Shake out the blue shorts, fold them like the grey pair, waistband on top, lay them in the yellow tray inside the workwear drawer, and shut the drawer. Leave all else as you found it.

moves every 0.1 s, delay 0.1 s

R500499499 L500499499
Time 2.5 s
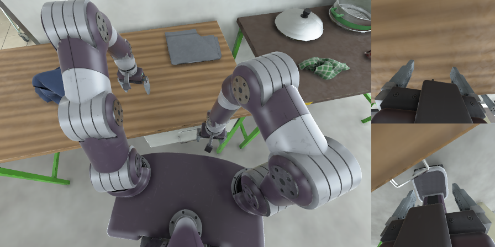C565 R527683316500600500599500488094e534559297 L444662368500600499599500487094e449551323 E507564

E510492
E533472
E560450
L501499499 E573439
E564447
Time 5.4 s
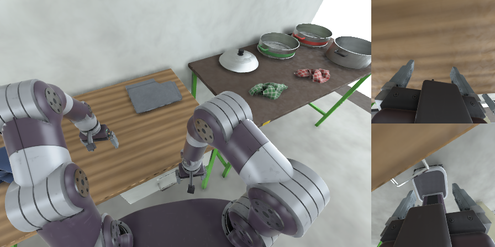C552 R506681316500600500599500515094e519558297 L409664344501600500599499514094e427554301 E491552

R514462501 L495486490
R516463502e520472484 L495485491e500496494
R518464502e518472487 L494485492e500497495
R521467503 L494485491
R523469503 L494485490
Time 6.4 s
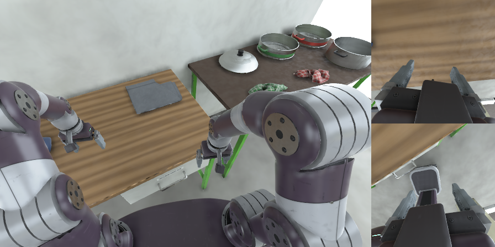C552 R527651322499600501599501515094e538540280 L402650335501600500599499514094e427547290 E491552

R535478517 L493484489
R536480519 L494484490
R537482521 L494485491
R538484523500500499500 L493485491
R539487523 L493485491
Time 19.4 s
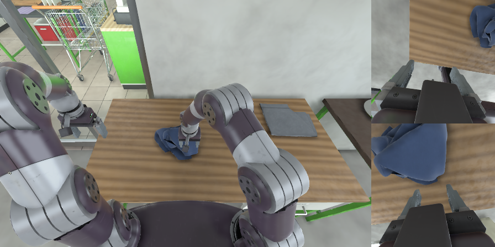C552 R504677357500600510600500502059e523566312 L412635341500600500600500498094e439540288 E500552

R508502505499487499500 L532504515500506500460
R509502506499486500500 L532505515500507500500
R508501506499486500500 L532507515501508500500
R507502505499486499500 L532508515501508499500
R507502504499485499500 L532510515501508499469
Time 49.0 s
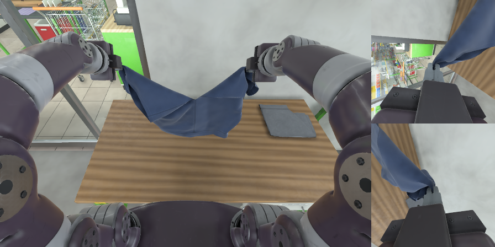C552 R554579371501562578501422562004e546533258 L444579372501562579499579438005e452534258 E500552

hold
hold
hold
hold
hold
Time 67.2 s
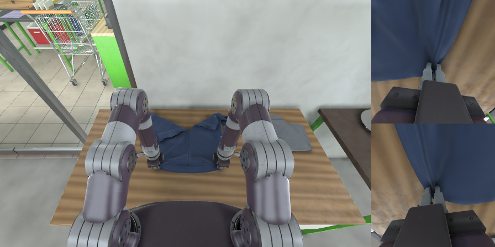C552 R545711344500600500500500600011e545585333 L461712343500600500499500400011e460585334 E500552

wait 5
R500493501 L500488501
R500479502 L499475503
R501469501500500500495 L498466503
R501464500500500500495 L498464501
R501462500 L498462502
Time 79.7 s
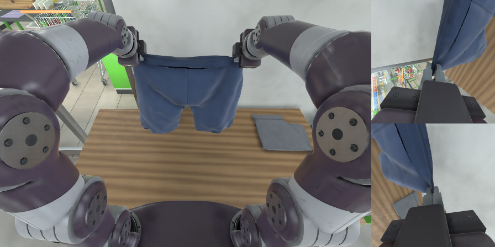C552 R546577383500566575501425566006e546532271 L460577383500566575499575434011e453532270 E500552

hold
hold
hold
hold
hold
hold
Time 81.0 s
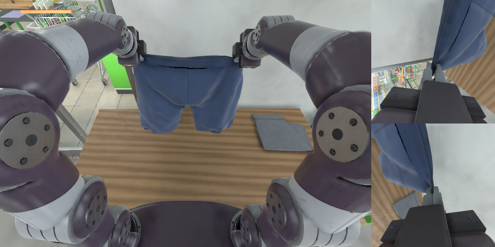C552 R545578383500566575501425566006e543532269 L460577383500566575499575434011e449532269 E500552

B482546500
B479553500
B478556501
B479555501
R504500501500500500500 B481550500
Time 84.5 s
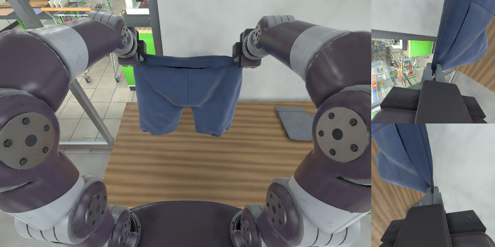C552 R546577383500566575500425566006e546532271 L460577383500566575499575434011e453532270 E500552

hold
hold
hold
hold
hold
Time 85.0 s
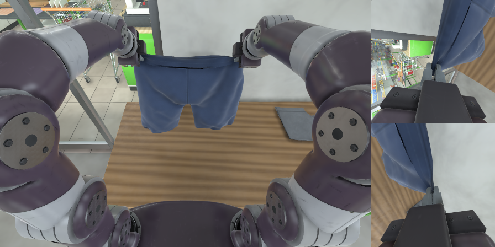C552 R546577383500566575500425566006e546532271 L460577383500566575499575434011e453532270 E500552

hold
hold
hold
hold
hold
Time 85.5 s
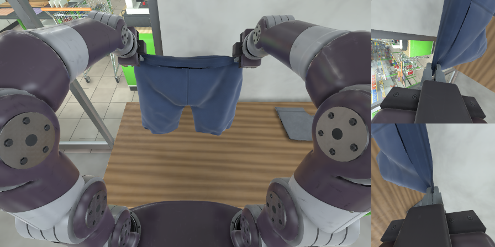C552 R546577383500566575500425566006e546532271 L460577383500566575499575434011e453532270 E500552

hold
hold
hold
hold
hold
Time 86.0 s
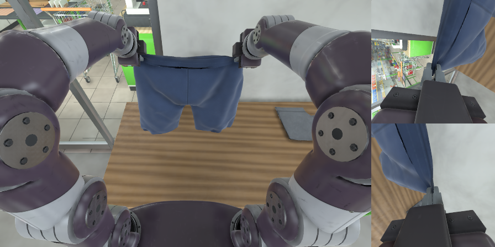C552 R546577383500566575500425566006e546532271 L460577383500566575499575434011e453532270 E500552

hold
hold
hold
hold
hold
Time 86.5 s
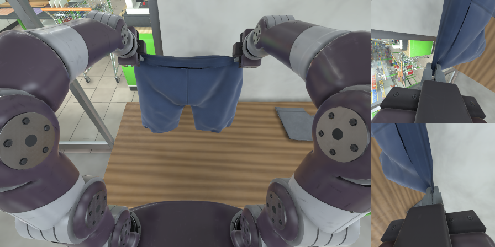C552 R546577383500566575500425566006e546532271 L460577383500566575499575434011e453532270 E500552

hold
hold
hold
R500499514 L500499514
R500500530 L500499530
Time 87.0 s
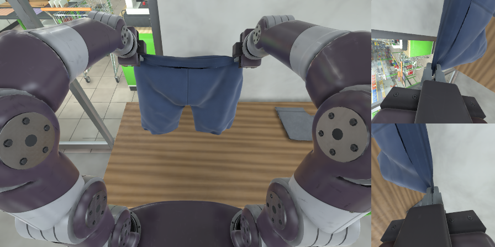C552 R546577383500566575500425566006e546532271 L460577383500566575499575434011e453532270 E500552

R500502540 L500501540
R500502541 L500502541
R500501539 L500501538
R500501536 L499501535
R500501534 L499501535
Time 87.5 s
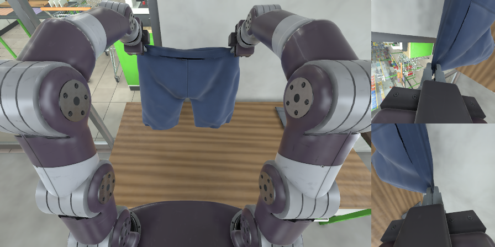C552 R546578402500567574500426567006e546537289 L461578402500567574499574433011e455537288 E500552

R501504536 L500504536
R501511539 L500510539
R500518541 L500517541
R500526538 L500526539
R500532532 L499532532
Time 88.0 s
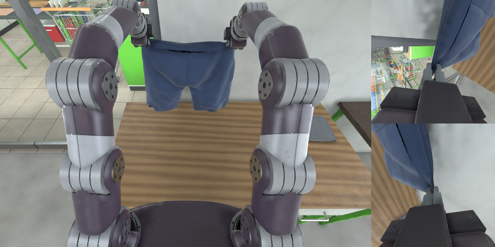C552 R546584422500567574500426567006e546549310 L461583423501567575499575433011e456549310 E500552

R500535515501500500500 L499535516500500500500
R500537499499500500500 L500537500499500500500
R501539483498500500500 L500541485498500500500
R501543475497500500500 L500543476497500500500
R500542471495500500500 L500543472495500500500
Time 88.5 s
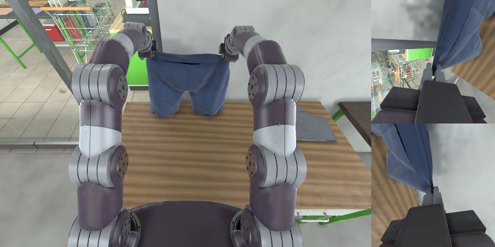C552 R546606427500568573500427568006e546555315 L461606428501568573500573432011e456554315 E500552

R500540470493500500500 L500541470493500500500
R500538467492500500500 L500539467492500500500
R500536463491500500500 L500536463491500500500
R500534459491500500500 L499534460491500500500
R500533457491500500500 L499534459491500501500
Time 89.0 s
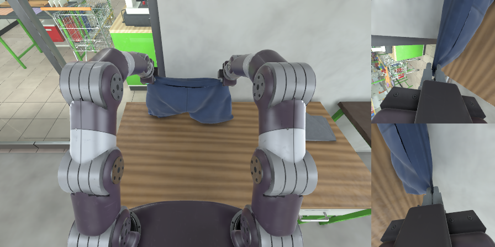C552 R546625412500576565500435576005e546552311 L461625413501576565500565424011e456551311 E500552

R500533458491500500500 L500535459491500501500
R500534460491500500500 L500536460491500500500
R500535461491500500500 L500535461491500500500
R500535460491500500500 L500535461490500500500
R500533460491500500500 L500534461490500500500
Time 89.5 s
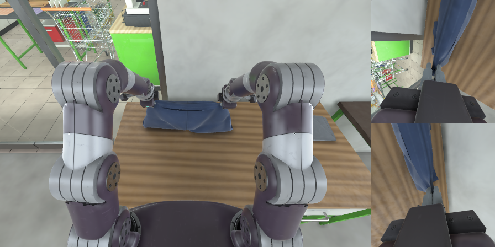C552 R545644392500585553501447585005e546550308 L460644392500585553499553415011e456549308 E500552

R500533460490500500500 L500534460491500500500
R500533460490500499500 L500533460491500500500
R500532460491500499500 L500533460491500500500
R500531460491500500500 L500533461491500500500
R500531460491500500500 L500532461492500500500
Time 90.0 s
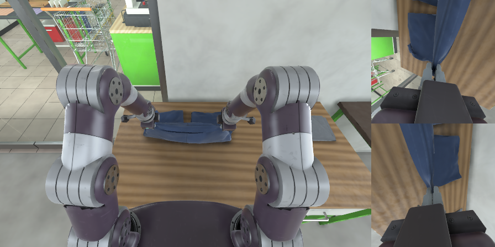C552 R545664369500593537500463593005e546553310 L460664370500593537499537407011e457552310 E500552

R500530462492500500500 L500531462492500501500
R500528463493500500500e500510513 L500529464493500501500
R500527463493500500500e499511515 L500529463493500500500
R500528463493500499500 L500529462493500500500
R500528462493500499500 L500529462493500500500
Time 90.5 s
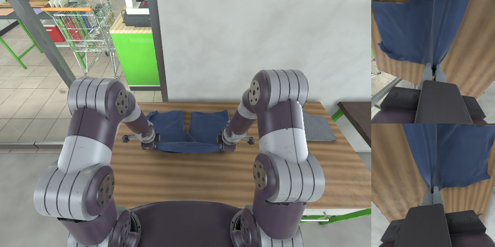C552 R545680350500597524500476597005e545559316 L460680351500597524499524403011e457561309 E500552

R500526462493500500500 L500527462493500500500
R500524461493500500500 L500525461493500500500
R500522461493500500500 L500523461493500500500
R500520458493500500500 L500520458493500500500
R500517454493500500500 L500518455493500500500
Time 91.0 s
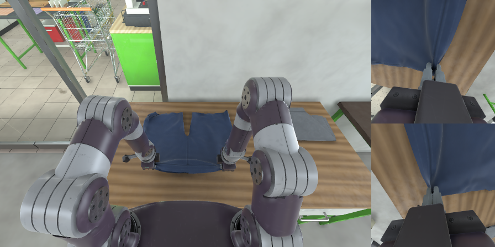C552 R545693332500599513500487599005e545567320 L460693333500599513499513401011e458568306 E500552

R500515457493500500500 L500517457493500500500
R500516464493500500500 L500517464494500500500
R500521480495500500500 L500521480495500500500
R500524496497500500500 L500525496497500500500
R500518503 L500518503498500500500
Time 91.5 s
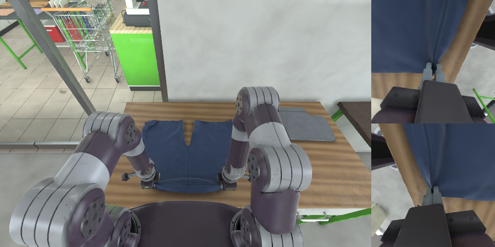C552 R545703314500600501500499600005e545578325 L460703315500600502499502400011e459576304 E500552

hold
hold
hold
hold
L500500500
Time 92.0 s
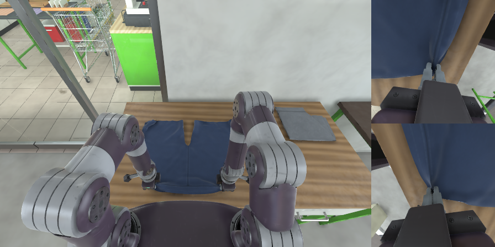C552 R545708315500600500500500600005e545582327 L460708315500600500499500400011e459581306 E500552

R500500500500500500540
R500500499500500500540
R500499498500500500539
R500499499
hold
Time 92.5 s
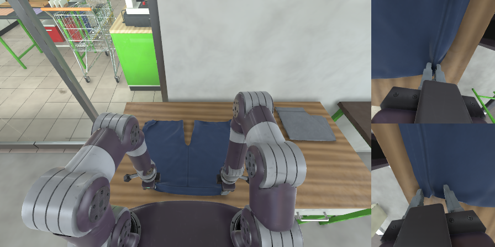C552 R545708315500600500500500600052e545582327 L460708315500600500499500400011e459581306 E500552

hold
R500484500
R500469501
R500463501
R500464503500501500500
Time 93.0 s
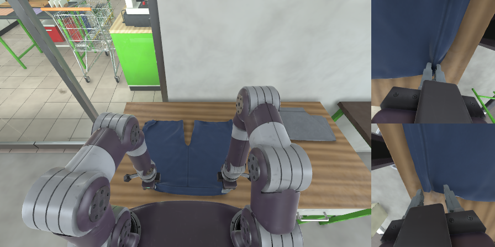C552 R545700315500600500500500600052e545576324 L460708315500600500499500400011e459581306 E500552

R501469504500503500500
R501475506500505500500
R501479508501509500500
R501481511501513501500
R502482514502515501500
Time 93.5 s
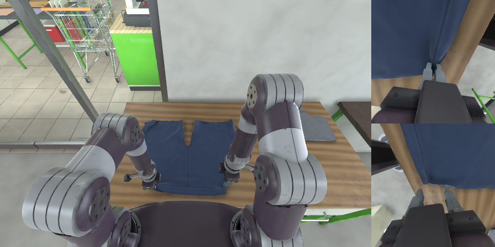C552 R545685319500600502511498599052e545560314 L460708315500600500499500400011e459581306 E500552

R502483517502515501500
R502485519502515501500
R502488516501513501500
R502494509
R501498503500502501500
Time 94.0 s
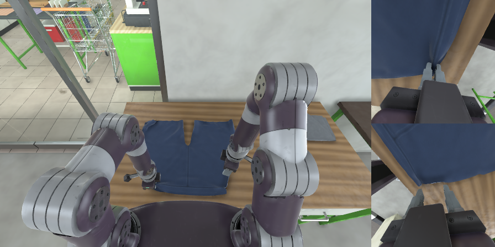C552 R547678327500600505535496593052e547553313 L460708315500600500499500400011e459581306 E500552

R500499500
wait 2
R500499499500500500500
hold
B500500502
L501499500500501500500 B500500503
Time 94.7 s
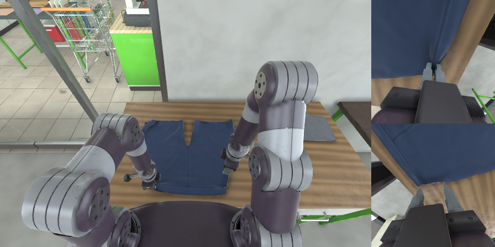C552 R547678328500600505536496593052e547552313 L460708315500600500499500400011e459581306 E500552

B500499504
L502500500500501500500 B501499505
R500500499 L503500500500501500500 B501499507
L503499501500502500500 B501498508
L502499501 B501498509
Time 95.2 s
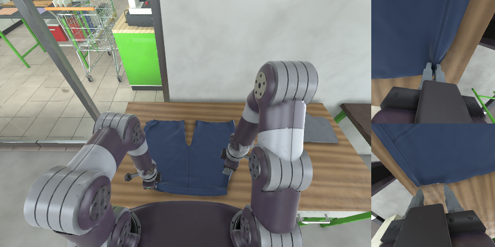C552 R547678328500600505536496593052e547552314 L461708316500600500498500400011e460581307 E500552

L503499501501502500500 B501498510
L503499501501502500500 B501498511
L504499501500503500500 B501498512
L504500501500503500500 B501498513
L505500502500503500500 B501497515
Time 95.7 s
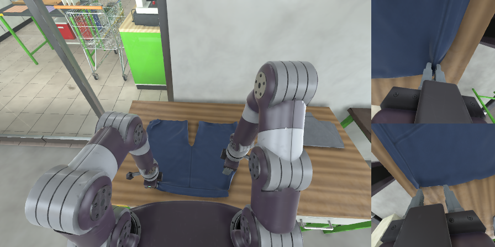C552 R547678328500600505536496593052e547552314 L462708317500600500494500400011e461581307 E500552

L505499502500503499500 B501497516
L506499502500503499500 B501497516
L505500502500503500500 B502497517
L506500502500504500500 B502497518
L506499502500504500500 B502497519
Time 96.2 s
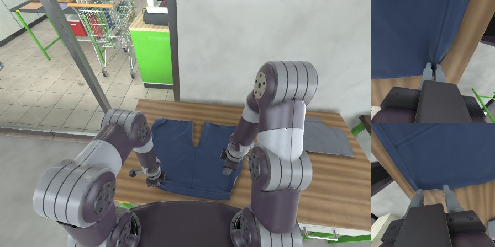C552 R547678328500600505536496593052e547552314 L465708318500600500488500401011e463581310 E500552

L506499502501504500500 B502496520
L507499501501504500500 B502496521
L508499502500504500500 B501496521
L507499502500505500500 B502496522
L507500502500505499500 B502496523
